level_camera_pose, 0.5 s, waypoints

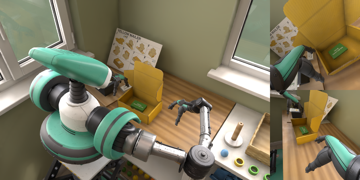R 206 948 832, -42 90 -7, -16 0 99, 96, tips 15 -12 123, 24 105 124, 7 106 125, -10 40 66, -22 39 60. L -97 957 1059, 6 100 -5, -65 0 -76, 96, tips 15 11 123, 24 -104 125, 6 -105 125, -10 -40 66, -22 -39 59. Base. Camera 1886, -1 67 74, 100 1 0
R552737458458590493484500599096t500500500i500500500m500500500r500500500l500500500 L476739515506600495435500424096t500500500i500500500m500500500r500500500l500500500 B500500500

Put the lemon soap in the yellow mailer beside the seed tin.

L459739534513598486425500434096t500501500i500498500
